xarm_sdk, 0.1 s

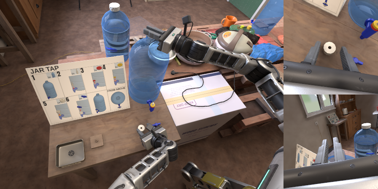R 690 -109 415, 95 32 -1, 32 -95 0, 14. L 474 54 56, 76 -11 -64, -15 -99 0, 48. Base. Camera 306 283 759, 39 -41 -82, -64 -76 8
right.set_servo_cartesian([689.8, -108.5, 415.4, 176.8, -89.6, 21.7])
right.set_gripper_position(106)
left.set_servo_cartesian([474.5, 54.1, 55.6, 180.0, -50.0, -8.5])
left.set_gripper_position(373)
base.move(0.0, 0.0, 0.0)

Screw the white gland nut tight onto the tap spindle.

right.set_servo_cartesian([694.6, -108.8, 395.5, 175.2, -88.9, 23.0])
right.set_gripper_position(109)
left.set_servo_cartesian([476.4, 53.1, 54.2, 180.1, -49.8, -8.6])
base.move(-0.1, 0.0, 0.0)
